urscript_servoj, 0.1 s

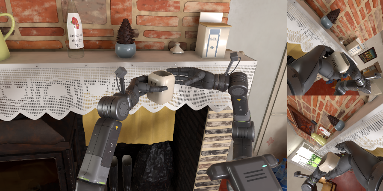R joints 138 65 -61 100 -88 72 -62, 338 -257 1670, 50 87 0, 87 -50 0, 96, tips 16 -12 123, 21 106 124, 4 106 125, -12 107 122, -28 102 104. L joints 118 5 -56 62 -60 47 -103, 375 -186 1655, -51 -86 -3, -86 51 1, 72, tips 15 -5 125, 21 -92 126, 4 -92 125, -12 -91 121, -27 -88 110. Torso joints 388. Camera -14 452 1968, 52 -74 -44, -81 -59 4
servoj([2.4117, 1.1279, -1.0659, 1.7441, -1.5336, 1.2549, -1.0904]) # right
rq_move(0) # right
set_thumb([0.016, -0.012, 0.123]) # right
set_index([0.021, 0.106, 0.124]) # right
set_middle([0.004, 0.106, 0.125]) # right
set_ring([-0.012, 0.107, 0.122]) # right
set_little([-0.028, 0.102, 0.104]) # right
servoj([2.0680, 0.0886, -0.9739, 1.0774, -1.0385, 0.8152, -1.7936]) # left
rq_move(64) # left
set_thumb([0.015, -0.005, 0.125]) # left
set_index([0.021, -0.092, 0.126]) # left
set_middle([0.004, -0.092, 0.125]) # left
set_ring([-0.012, -0.091, 0.121]) # left
set_little([-0.027, -0.088, 0.110]) # left
set_torso([0.388])

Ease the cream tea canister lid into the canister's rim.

servoj([2.4181, 1.1418, -1.0541, 1.7330, -1.5136, 1.2730, -1.1146]) # right
set_thumb([0.015, -0.012, 0.123]) # right
set_little([-0.028, 0.104, 0.102]) # right
servoj([2.0671, 0.0917, -0.9728, 1.0795, -1.0377, 0.8154, -1.7936]) # left
rq_move(103) # left
set_thumb([0.016, -0.043, 0.119]) # left
set_index([0.021, -0.067, 0.125]) # left
set_middle([0.004, -0.079, 0.124]) # left
set_ring([-0.013, -0.084, 0.121]) # left
